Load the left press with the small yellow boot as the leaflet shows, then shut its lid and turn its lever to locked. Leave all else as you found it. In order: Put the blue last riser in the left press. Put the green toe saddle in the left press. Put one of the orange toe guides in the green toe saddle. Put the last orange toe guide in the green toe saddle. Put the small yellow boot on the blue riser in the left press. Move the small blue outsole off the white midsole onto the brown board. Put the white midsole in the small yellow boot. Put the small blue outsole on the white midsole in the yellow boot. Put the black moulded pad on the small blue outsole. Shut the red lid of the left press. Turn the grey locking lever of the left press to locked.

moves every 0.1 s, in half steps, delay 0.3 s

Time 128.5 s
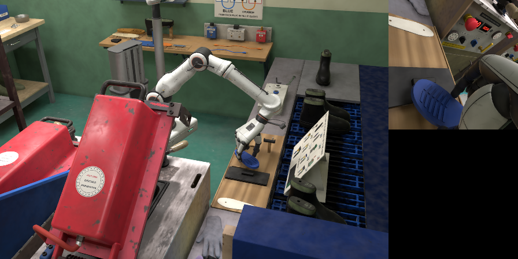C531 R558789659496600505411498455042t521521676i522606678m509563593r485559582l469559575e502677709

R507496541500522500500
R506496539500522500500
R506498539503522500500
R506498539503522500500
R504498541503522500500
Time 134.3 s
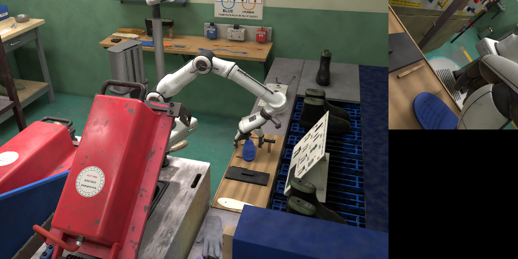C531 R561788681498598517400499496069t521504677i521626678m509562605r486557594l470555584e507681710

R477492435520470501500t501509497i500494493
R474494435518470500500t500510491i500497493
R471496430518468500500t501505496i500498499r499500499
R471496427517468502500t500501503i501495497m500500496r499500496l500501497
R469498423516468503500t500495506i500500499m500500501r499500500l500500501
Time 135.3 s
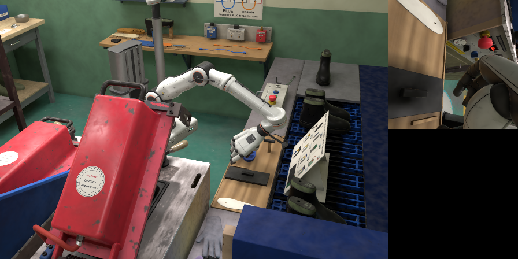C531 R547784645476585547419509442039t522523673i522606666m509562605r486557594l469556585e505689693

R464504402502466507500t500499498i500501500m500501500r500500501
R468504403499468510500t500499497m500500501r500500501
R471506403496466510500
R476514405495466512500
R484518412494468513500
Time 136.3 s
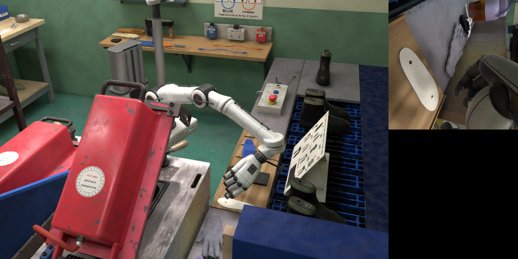C531 R531789596438573530461504408037t521526665i522607666m509562605r486557594l470556585e506710676

hold
hold
hold
hold
hold
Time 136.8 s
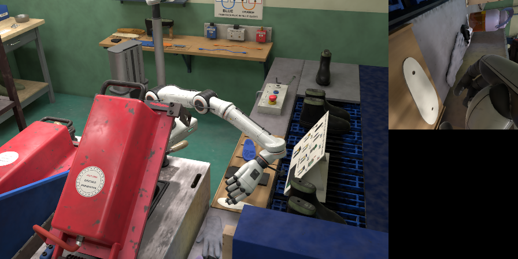C531 R531792589433570524468502405037t521526665i522607666m509562605r486557594l470556585e507717674

hold
R502498501
hold
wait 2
R497504503
R497512503
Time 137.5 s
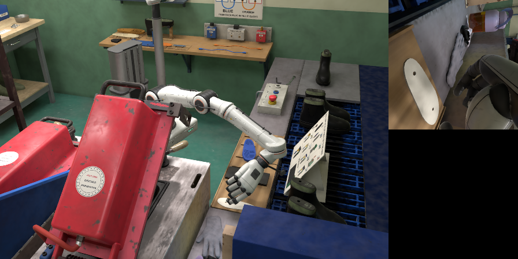C531 R532792589433571524468502405037t521526665i522607666m509562605r486557594l470556585e507717675

R497524503497498500500
R497534503
R499538504
R499536502
R499526502
R497516500
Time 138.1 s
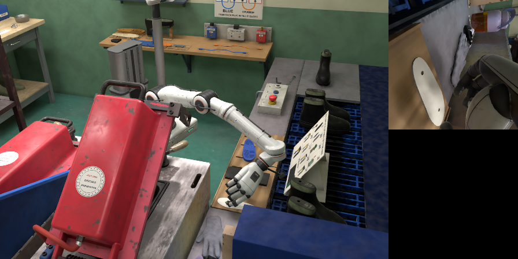C531 R532797590433571523468501405037t521526665i522607666m509562605r486557594l470556585e508718675

R497506500
Rt502500500
hold
Rt503500500
R497506500t503502495i501497495
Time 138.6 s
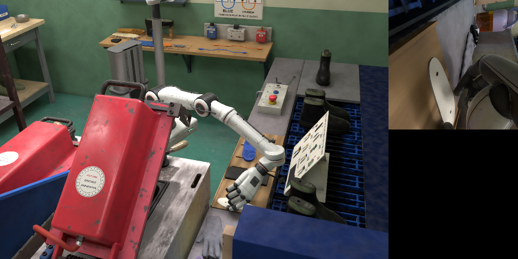C531 R532803590433571523468501405037t519526665i521607666m509562605r486557594l470556585e508722674

R497508500t504505491i502495491
R497510500t504505491i502495491
Rt503504494i501495495
R497504503t502501500i500499500
Rt501501503i501496500m500500499r500500499l500500499
Rt501504503i501494500m500500496r500500496l500500496
Rt501506501i501492498m500499495l501500496
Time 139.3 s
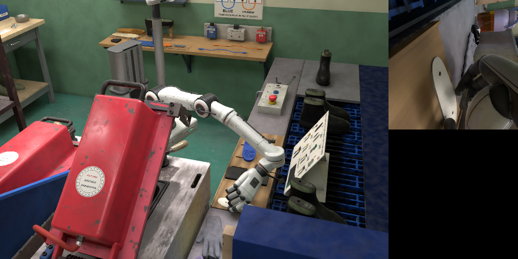C531 R532804590433571523468501405030t522531656i523603657m509562605r486557594l470556585e508722674

R496502502m500500495r500500496l501501496
R496500502t502506498i501492496m500500495r500500496l501501496
R495494503m500500496r500500496
R495482503i501493497m500500496r500501496l500501497
R499472502m500500496r500501496l500501497
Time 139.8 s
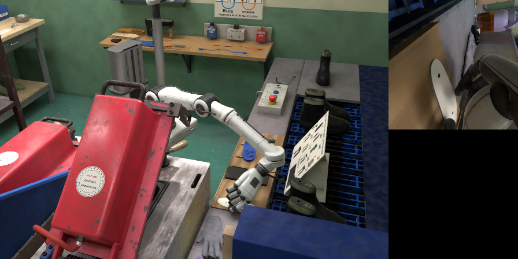C531 R532804590434571523468501405030t521531658i523603658m509561601r486557590l470556581e508722674

R500466500t501508498m500500496r500501496l500501497
R499470502m500500496r500501496l500501497
R499476502m500501496l500501497
R499484502r499502498
hold
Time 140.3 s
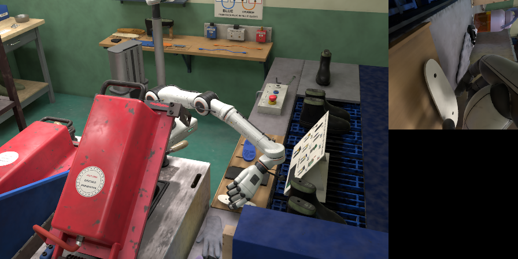C531 R532799590433571523469501405031t522530658i523602657m509562594r486558584l470558575e508719675

Rt500508498m500501499r499502499l500501499
hold
Rr500502499
R497496500
R497492497500496500500
R498486490502492501500
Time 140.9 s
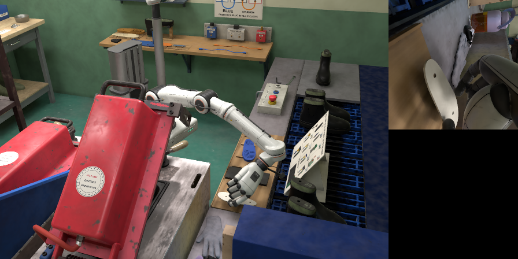C531 R532796590433571523468501405032t522530658i523602657m509564589r486560580l469560572e507717675

R497476479503486500500
R496464468501480498500
R496448456503472497500
R495438445505466497500
R492430440505464497500
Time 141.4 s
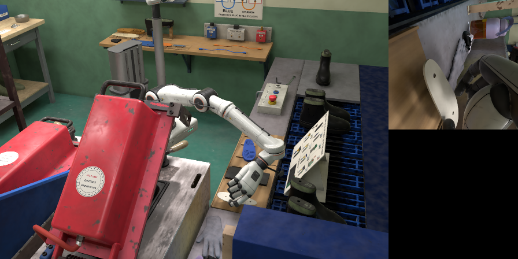C531 R531792586431570518476502403032t522530658i523602657m509564589r486561580l469560572e507715675

R486428437505462494500
R483426437507462492500
R479426439507462492500
R475430444505462491500
R471430445505462491500
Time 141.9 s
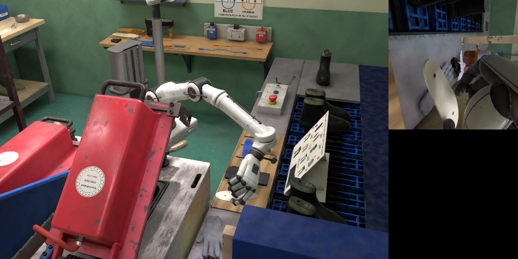C531 R530777571429571502505508400032t522530658i523602657m509564589r486561580l469560572e499701675

R465432449504462493500t500508497i501495499
R460436452502462491500
R453440456502460491500
R446444458501460493500
R438448462500462494500
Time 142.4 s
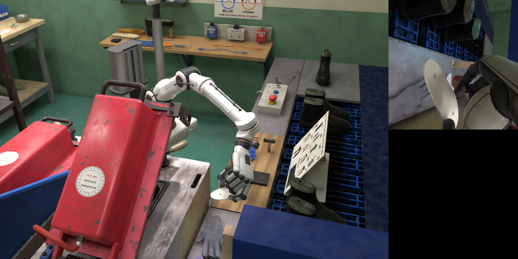C531 R523758553436575481543514411031t522530658i523602657m509564589r486561580l469560572e487687675

R430452465498462496500
R416456469495464496500
R405460473494466498500
R394468479494470498500
R387474484493476499500
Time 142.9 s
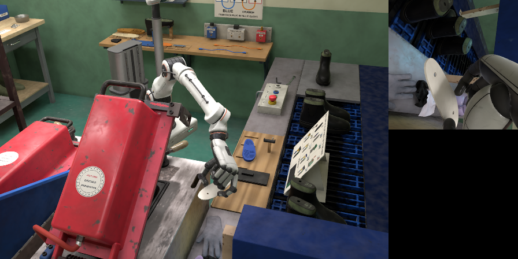C531 R508745541449577461572513432031t521531657i523603658m509564589r486561580l469560572e471675678

R384480489494482500500
R386484494496484502500
R385486498496486502500
R385488501496486502500
R385490501496484499500
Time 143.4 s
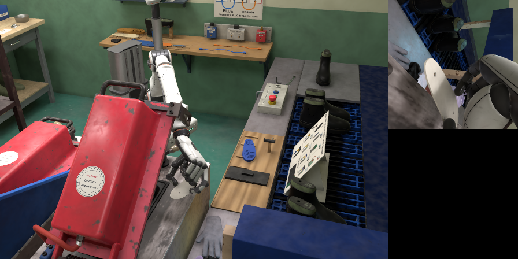C531 R480737535460574445586509450031t521531657i523603658m509564589r486561580l469560572e455667683

R392492499497484495500
R405494497497484495500
R425496495495486493500
R447498497495490496500
R467498498497494497500
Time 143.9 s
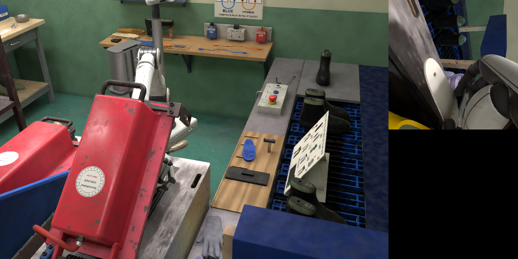C531 R450735533470572437593506463031t521531657i523603658m509564589r486561580l469560572e443665685

R487498499
hold
R500498503
hold
hold
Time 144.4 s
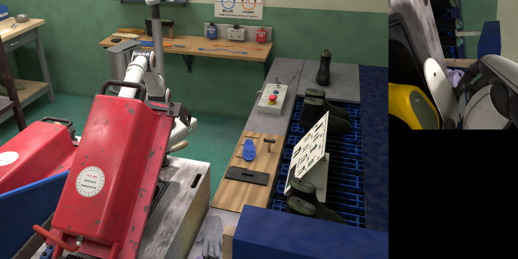C531 R440735532478571433595501470031t521531657i523603658m509564589r486561580l469560572e436667682

hold
R502498504
hold
R502498504
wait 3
R496500499
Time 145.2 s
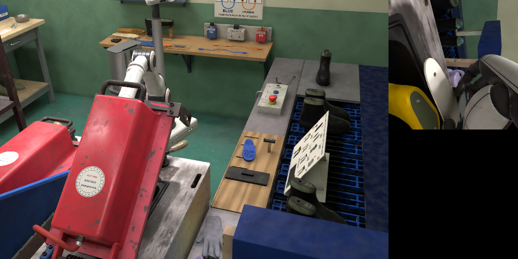C531 R440735532477571433595502469031t521531657i523603658m509564589r486561580l469560572e436666683

R488506495501500498500
R479514487
R473518482503500497500
R469524478503500497500
R469526475503500497500
R479522476504500498500
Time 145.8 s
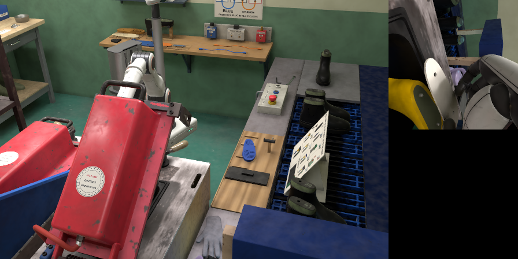C531 R437737530478572434595501469031t521531657i523603658m509564589r486561580l469560572e435668680

R489514482504502498500
R495508493503502497500
R498506499501500498500
R499506502
R500506503500500500500
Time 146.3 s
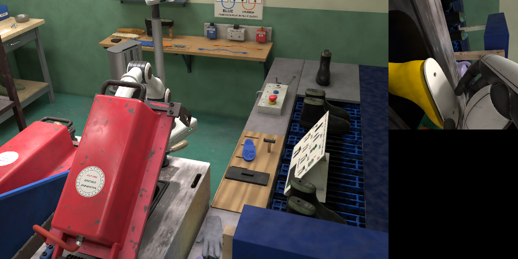C531 R432744524479575437595500469031t521531657i523603658m509564589r486561580l469560572e432676672

R500504503
R500506503
hold
hold
hold
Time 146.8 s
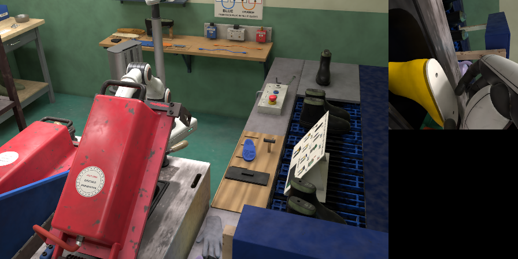C531 R431745524480576438595500469031t520531657i523603658m509564589r486561580l469560572e431677671

R502496501502500501500t502505499i501495499
R502494501t500502500i500498500
R500492503t500499501i500501501
R500490503498500499500t498499501i499502503
R502488507497500500500t498498504i499503504
R504486514494500500500t497495510i498507513m500499506r500500504l500499502
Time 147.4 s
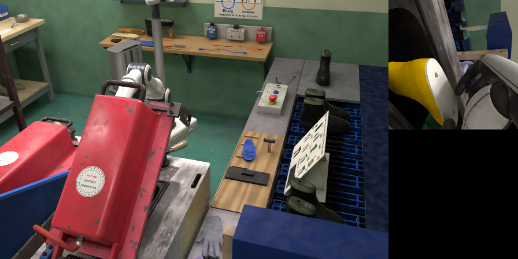C531 R431746524480576438595501469031t521531658i523603658m509564589r486561580l469560572e431678670

R509478526492498501500t500491516i499509517m500499508r500500506l501496505
R510470538490496502500t504485514i500509513m500500508r500498506l502495507
R511464542493498502500t503485508i501513506m500500509r500497509l501498507
R513466540t504489502i500511501m500499508r500496506
R512474529t501494500m500499506r500498505l500500503
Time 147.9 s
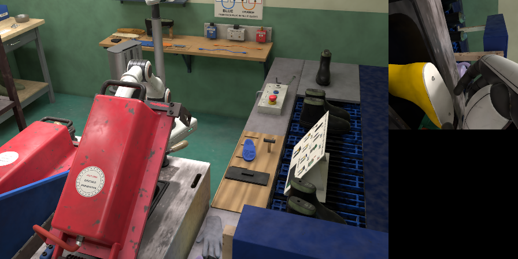C531 R432743525480574436595499469038t519526665i521609668m509563592r486561582l468559573e432674674

R505484518t501496500r500500503l501500502
R502492510t499498500m500500501r500500502l501500503
Rt498499500
Rr500500501l500500502
hold
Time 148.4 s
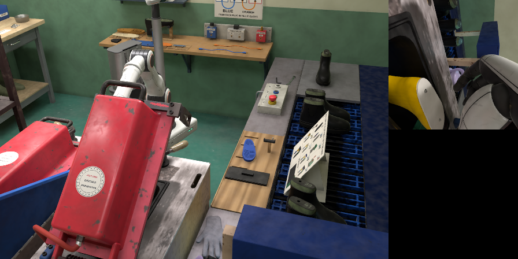C531 R435735534480571433596499470064t523508676i521625678m509562605r486557592l469555582e434666684

hold
Rt500497501i500504501
R502498501499500502500t500490501i500511501
Rt500483500i500513500
Rt500482498i500513499
R500498503t500487498i500513498
hold
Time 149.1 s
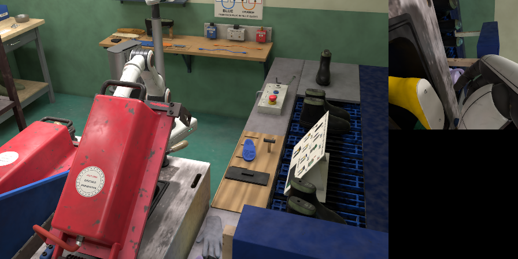C531 R435735535480571433596499470071t521504677i521631679m509562605r486557594l469556585e434666684

hold
hold
hold
R508498507502500501500t500502501i500497501
R518498513t500508501i500491501
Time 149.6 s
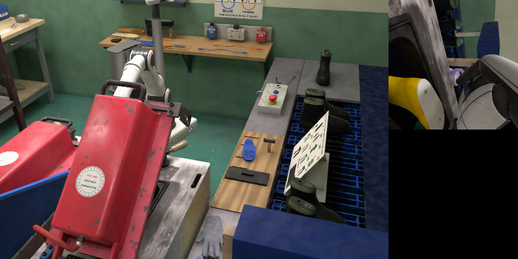C531 R435735535479571433596500470099t521484675i521647677m509562605r486557594l469556585e434666684

R534496525505502504500t500511501i500488501
R549496535508504507500t500513501i500488500
R566496547509504508500i500488500
R579498556511504509500i500494500
R586498562511504509500i500495500
R589500565511504509500t500502498i500498500
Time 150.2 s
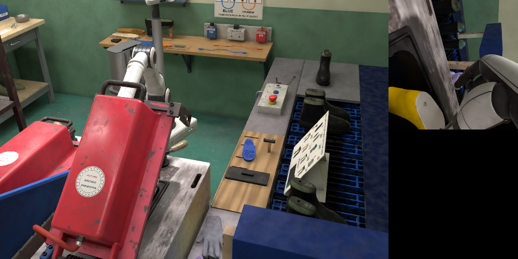C531 R442735539476573435595503469082t521494676i521634678m509562605r486557594l469556585e438663688

R587502565509504508500t500507499
R588502566508504507500t500502500i500495500m500500499r500500499l501500499
R585502566506504505500t500500499i500499500m500500501r500499500l501500500
R586506569507502504500t500501500
R584508571506502502500t500504500i500502500m500500501
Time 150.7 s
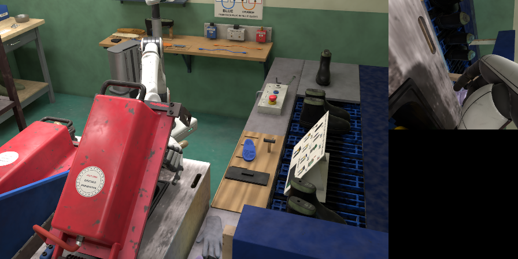C531 R464736556468575443593514466069t521503677i521626678m509562605r486557594l469556585e446657701

R580510570503502503500
R580512572504502501500r500501500
R579514574504502501500
R576516574
R573520574503500500500
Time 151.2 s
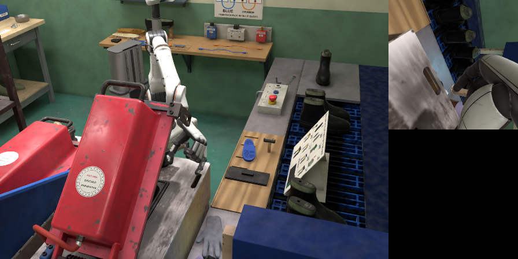C531 R486738575463576446591520464065t521507677i521625678m509562606r486556594l470556584e450653713

R573522577
R572524579503500500500
R568526580
R565530581
R561532582
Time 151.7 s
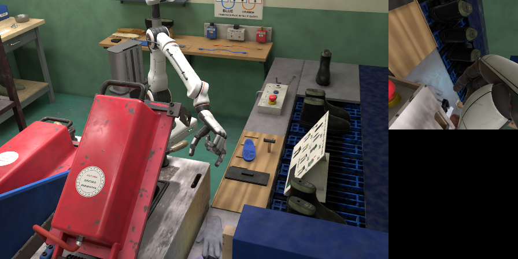C531 R507743595461576448591522464065t521507677i521625678m509562606r486557594l470556585e451652721

R558534582501498498500
R558534582498498499500
R557536584498498499500
R553538586498496499500
R551540587498494496500
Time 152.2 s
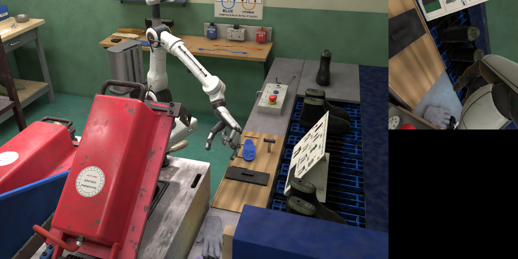C531 R524751617461576448591522464065t521507677i521625678m509562606r486557594l470556585e451651726

R551542587498494496500
R547540586497494497500
R547542589495492496500
R546542590495492493500
R544542589497490492500
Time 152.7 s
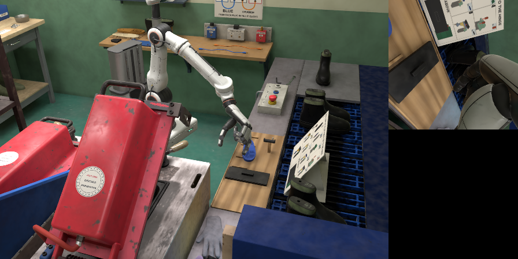C531 R539761640464575444592520467065t521507677i521625678m509562606r486557594l470556585e453651728

R542544589497488492500
R540542588495488490500
R542542589496488489500
R539540587496486489500
R534540583499486489500
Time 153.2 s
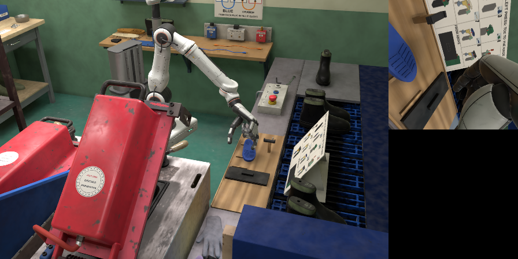C531 R552773665473573437596513474065t521507677i521625678m509562606r486557594l470556585e460652729

R529534570499488489500
R522526554501490490500
R515518534501492493500
R509510521
R505504510501498498500
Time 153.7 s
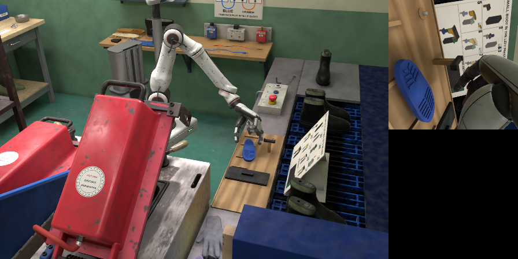C531 R563783687488572432599502485065t521507677i521625678m509562606r486557594l470556585e470654733

Ri500504500
Ri500505500
hold
Ri500504499
R500498497t500502500i500502499
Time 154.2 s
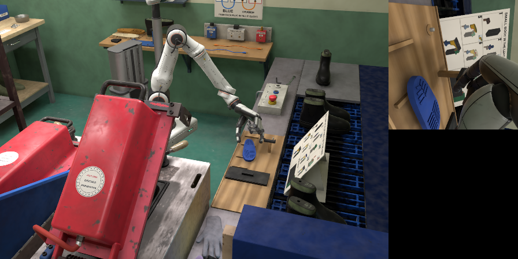C531 R565786693493572431599499488063t521507677i521623678m509562606r486557594l470556585e472655734

R497500497502500501500t500507500i500495500
R493500496t500510500
R487504494503500503500t500505500i500494500
R484508494506500505500t500504500i500496500
R488518492508498507500t500503500i500496500
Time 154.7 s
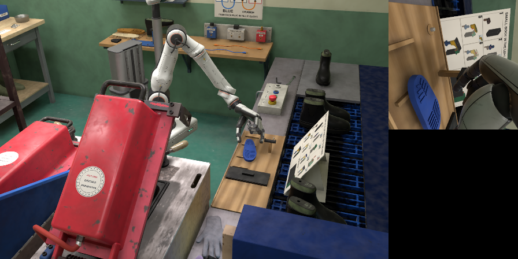C531 R565786693493573432599500489059t521511677i521623678m509562606r486557594l470556585e472655734

R494526492509498508500t500502500i500498500m500500499r500500499
R501534493509500508500t500499500
R508534494508500507500t500501500i500498500
R508530497t500506500i500494500m500500498r500500498l500500498
R504524498t500501500i500499500m500500501r499500500l500499500
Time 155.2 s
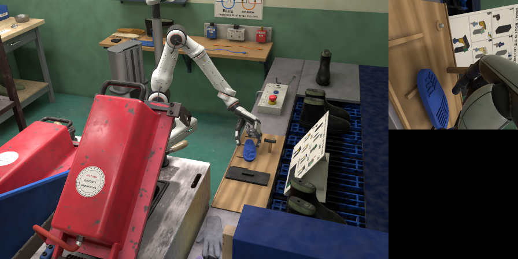C531 R563792691489576436599506490050t521518677i521616678m509562605r486557594l470556584e472655733

R501516498m500500501r500500501l500500501
R501510498l500500501
hold
R498498499501500498500
hold
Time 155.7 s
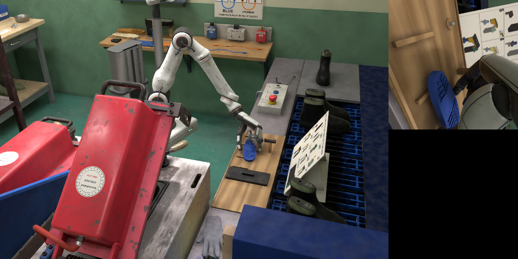C531 R565799691487577438599509490048t521519677i521614678m509562605r486557594l470555585e480658732

hold
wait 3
R495500496
hold
hold
hold
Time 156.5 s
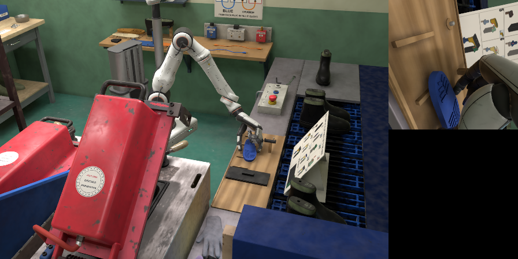C531 R565799691487578439599508490049t521518677i521615678m509562606r486557594l470555585e480658731

Rt500505500i500495500
Rt500506500
Ri500495500
Rt500504500i501500500
Rt500504500i500501500
Rt500499500
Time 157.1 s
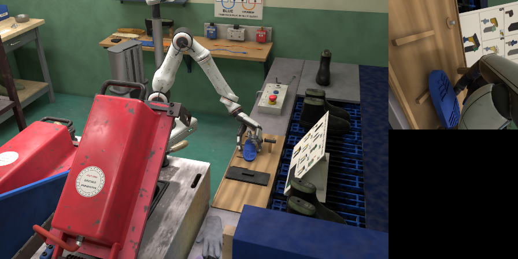C531 R564799690487578439599508490044t521522677i521612678m509562606r486557594l470555585e480658731

Rt500503500i500495500m500500499r500500499
Rt500507499i501490499m500500496r500500496l501501497
Rt500511498i501487498m500499495l501501496
Rm500500495r500500496
Rt501512499i501488499m500500495r500500496l501501496
Rt501513499m500500496r500500496
Ri501489499m500500496r499500496l501501497
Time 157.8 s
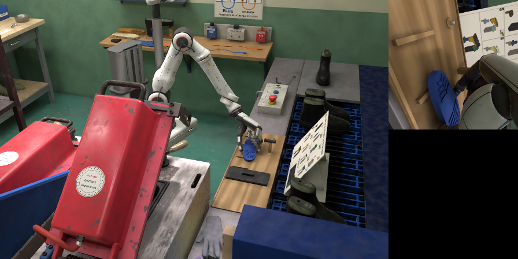C531 R564799690487578439599508490039t521525677i521609678m509561601r486557590l470556581e480658731

Rm500500496r499501496l500501497
Rm500500496r500501496l500500497
Rm500500496r500501496l500501497
Rm500501496r500501497l500501497
R498494499
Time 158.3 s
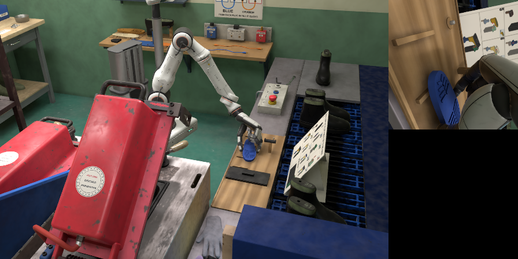C531 R564799690487578439599508490039t522525677i521609678m509562595r486558585l470558576e480658731

R497486500m500502498r499502498l500501498
R492474501
R482458503
R470446492499502502500t500512498r500502499
R461438469499506504500
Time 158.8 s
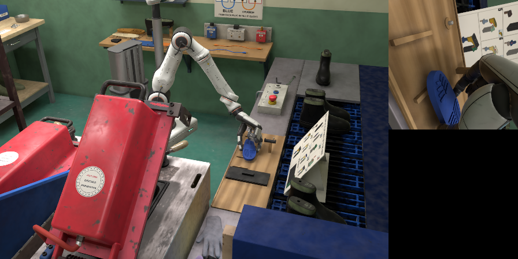C531 R564798690487578439599508490039t522525677i521609678m509563590r486559580l469559573e479658731

R459434443498508506500
R458432429496510507500
R458432424498512509500
R459432419498512509500
R459434419499512507500
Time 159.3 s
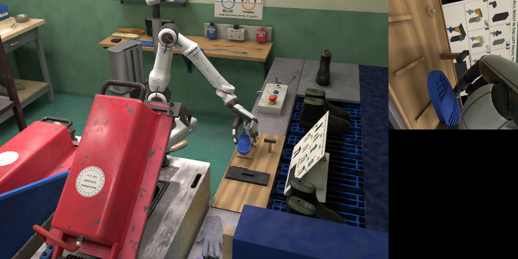C531 R556782682483577438599510486040t522525677i521609678m509564589r486561579l469560572e463653731

R460436418499512507500
R459438416499512507500
R456440414500510506500
R455442415502510504500
R455444415502508504500
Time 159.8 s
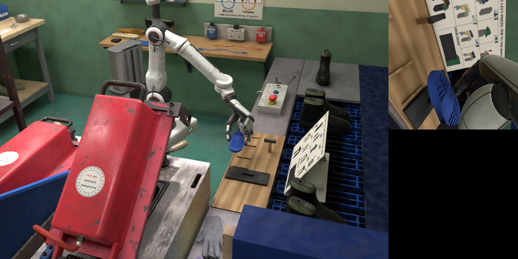C531 R545765661473575440596516477040t522525677i521609678m509564589r486561579l469560572e449651731

R453446414500508506500
R450450414500508506500
R447454414502506504500
R445458414503506503500
R443462413
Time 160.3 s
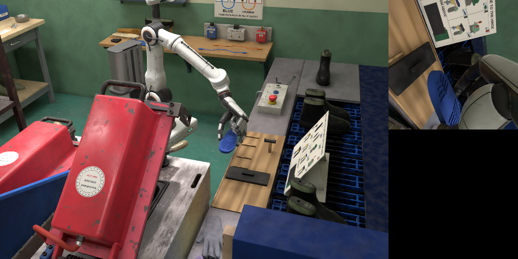C531 R533750638465576444593521470040t522525677i521609678m509564589r486561579l469560572e444651733

R442466412500504503500
R437468414500504503500
R436472415502502501500
R435476417502502501500
R432480417500502500500
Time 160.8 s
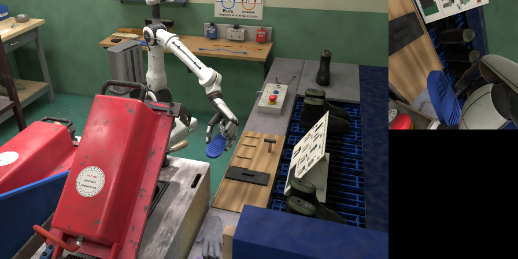C531 R518740614462577448591523467040t522525677i521609678m509564589r486561579l469560572e446651730

R429482417
R426484417500500497500
R426488420
R424488423498500496500
R423490425497498495500
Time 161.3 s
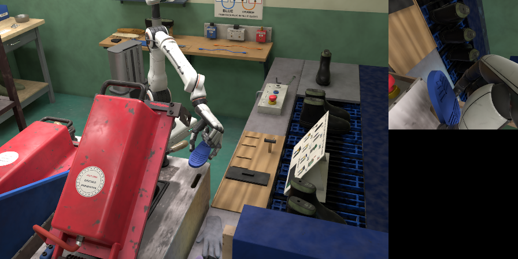C531 R500735591462578451591523466040t522525677i521609678m509564589r486561579l469560572e449651722

R420492428495498493500
R419494429494498495500
R419494429492498493500
R419496432491498492500
R415498434491496492500
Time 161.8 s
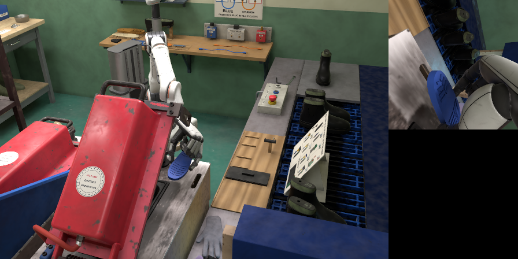C531 R479733570467580450593518467040t522525677i521609678m509564589r486561579l469560572e449654710

R415496436489496491500
R415498439487496491500
R421500444485498490500
R435500456487498491500
R451498468488498495500
